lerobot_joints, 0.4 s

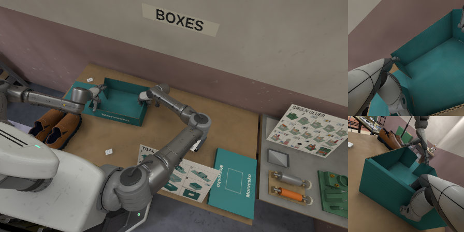R joints 62 43 -75 93 98 -45 -42, 617 -64 78, 0 4 -100, -3 100 4, 9, tips 16 36 133, 25 60 134, 7 63 134, -11 64 131. L joints 50 61 -82 129 23 -79 99, 543 216 114, -6 1 -100, -98 -16 6, 104, tips 6 39 115, 29 -155 104, 4 -171 103, -19 -156 105. Torso joints 786. Base. Camera 86 -316 1062, 46 3 -89, 23 -97 9
{"right_j1.pos": 61.5, "right_j2.pos": 42.8, "right_j3.pos": -75.1, "right_j4.pos": 92.7, "right_j5.pos": 98.2, "right_j6.pos": -44.7, "right_j7.pos": -42.3, "right_grip.pos": 9, "right_thumb_x.pos": 16.2, "right_thumb_y.pos": 35.7, "right_thumb_z.pos": 132.8, "right_index_x.pos": 24.5, "right_index_y.pos": 60.0, "right_index_z.pos": 134.0, "right_middle_x.pos": 6.5, "right_middle_y.pos": 62.6, "right_middle_z.pos": 133.6, "right_ring_x.pos": -10.8, "right_ring_y.pos": 64.0, "right_ring_z.pos": 131.1, "left_j1.pos": 50.2, "left_j2.pos": 60.6, "left_j3.pos": -82.0, "left_j4.pos": 128.8, "left_j5.pos": 23.2, "left_j6.pos": -79.4, "left_j7.pos": 99.3, "left_grip.pos": 100, "left_thumb_x.pos": 5.7, "left_thumb_y.pos": 39.1, "left_thumb_z.pos": 115.1, "left_index_x.pos": 28.9, "left_index_y.pos": -155.1, "left_index_z.pos": 104.3, "left_middle_x.pos": 4.4, "left_middle_y.pos": -170.6, "left_middle_z.pos": 103.4, "left_ring_x.pos": -19.1, "left_ring_y.pos": -156.5, "left_ring_z.pos": 105.3, "t1.pos": 786.2, "forward.pos": 0.0, "left.pos": 0.0, "turn_left.pos": 0.0}

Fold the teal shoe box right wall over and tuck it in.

{"right_j1.pos": 61.5, "right_j2.pos": 42.7, "right_j3.pos": -75.2, "right_j4.pos": 92.6, "right_j5.pos": 98.1, "right_j6.pos": -44.7, "right_j7.pos": -42.3, "right_grip.pos": 0, "right_thumb_x.pos": 14.4, "right_thumb_y.pos": 43.8, "right_thumb_z.pos": 131.6, "right_index_x.pos": 23.8, "right_index_y.pos": 55.8, "right_index_z.pos": 133.6, "right_middle_x.pos": 6.5, "right_middle_y.pos": 60.9, "right_middle_z.pos": 134.0, "right_ring_x.pos": -10.8, "right_ring_y.pos": 63.5, "right_ring_z.pos": 130.3, "left_j1.pos": 50.4, "left_j2.pos": 60.6, "left_j3.pos": -82.0, "left_j4.pos": 128.2, "left_j5.pos": 24.9, "left_j6.pos": -78.7, "left_j7.pos": 98.8, "left_grip.pos": 100, "left_thumb_x.pos": 5.7, "left_thumb_y.pos": 39.5, "left_thumb_z.pos": 114.8, "left_index_x.pos": 28.8, "left_index_y.pos": -154.8, "left_index_z.pos": 104.5, "left_middle_x.pos": 5.4, "left_middle_y.pos": -162.3, "left_middle_z.pos": 113.3, "left_ring_x.pos": -19.0, "left_ring_y.pos": -155.7, "left_ring_z.pos": 105.8, "t1.pos": 785.9, "forward.pos": -0.1, "left.pos": 0.0, "turn_left.pos": 0.0}
